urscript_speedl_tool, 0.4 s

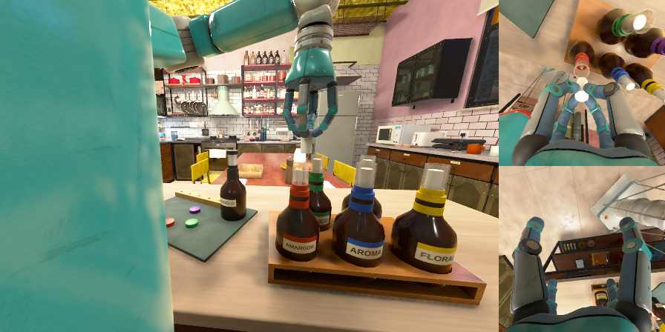R 350 -9 -229, 0 100 0, -51 0 86, 126, tips 0 -73 123, 72 0 123, 0 72 123, -72 0 123. L 106 -2 314, 0 100 0, 52 0 85, 13, tips 0 12 122, 13 0 122, 0 -14 122, -14 0 122. Base. Head 59 12. Camera 295, 0 20 98, 100 0 0

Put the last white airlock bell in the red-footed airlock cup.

speedl(in_tool([0.000, 0.000, 0.000, 0.00, 0.00, 0.00]), a=5) # right
rq_move(0) # right
set_thumb([0.000, 0.000, 0.000]) # right
set_index([0.000, 0.000, 0.000]) # right
set_middle([0.000, 0.000, 0.000]) # right
set_ring([0.000, 0.000, 0.000]) # right
speedl(in_tool([-0.001, 0.000, 0.011, 0.00, 0.00, 0.00]), a=5) # left
rq_move(255) # left
set_thumb([0.000, 0.000, 0.000]) # left
set_index([0.000, 0.000, 0.000]) # left
set_middle([0.000, 0.000, 0.000]) # left
set_ring([0.000, 0.000, 0.000]) # left
set_base([0.000, 0.000, 0.000])
set_head([0.00, 0.00])
